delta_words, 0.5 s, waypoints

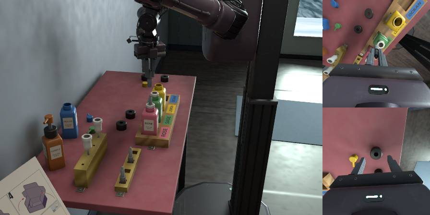R -77 692 1853, 0 100 0, 16 0 99, 66. L -40 525 1335, -1 100 0, 93 1 36, 11. Base. Camera 762, 0 45 89, 100 -1 0

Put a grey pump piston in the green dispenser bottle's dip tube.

R left 1 near 1 L right 16 down 14 away 16 tipright 1 close 5 B500500500
